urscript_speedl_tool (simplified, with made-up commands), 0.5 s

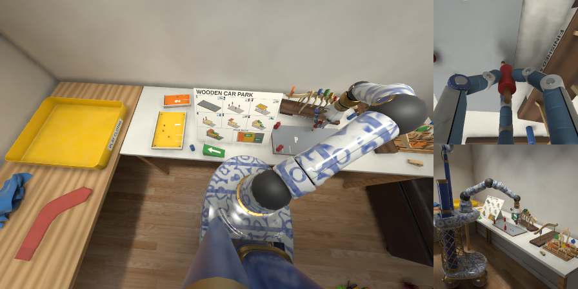R 579 701 434, -1 100 0, 49 0 87, 17, tips 0 -15 145, 15 9 145, -14 9 146. Base. Camera 784, 0 92 40, 100 0 0

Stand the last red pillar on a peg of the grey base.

speedl(in_tool([-0.006, -0.013, 0.015, -0.05, -0.03, 0.00]), a=5)
rq_move(221)
set_thumb([0.000, 0.000, 0.000])
set_index([0.000, 0.000, 0.000])
set_middle([0.000, 0.000, 0.000])
set_base([0.000, 0.000, 0.000])
